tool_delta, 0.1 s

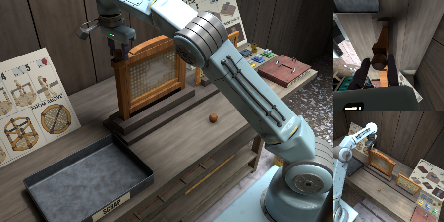R -158 470 873, 0 100 -1, -79 0 61, 43. Base. Camera 779, 0 63 78, 100 0 0

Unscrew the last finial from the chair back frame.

R491498501500501558500 B500500500
